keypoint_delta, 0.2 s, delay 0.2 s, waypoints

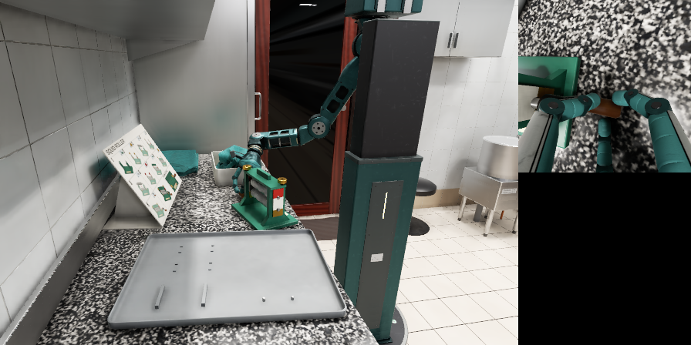R -64 484 1157, -28 82 -49, -8 49 87, 30, tips 0 -15 151, 18 10 153, -30 17 155. Base. Camera 1358, 0 33 94, 100 -1 0

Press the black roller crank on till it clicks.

R500503499500503507502496494t500502500i500501499m509495502 B500500500
